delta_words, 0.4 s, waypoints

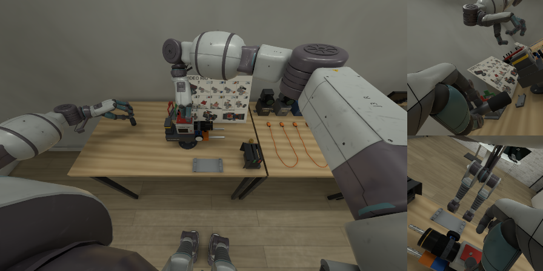R -70 467 472, 6 99 10, -1 10 -100, 36, tips 25 20 140, 24 99 145, 8 54 103. L -430 562 557, 55 77 33, -67 64 -38, 14, tips 22 -39 153, 34 -73 155, 9 -74 154. Base. Head 8 54. Camera 718, 0 81 59, 100 0 0

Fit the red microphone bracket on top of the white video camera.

R right 0 open 81t497467512i509529510m501570552 L right 0 tipaway 0 close 13t501481494i499508497m500508497 B500500500
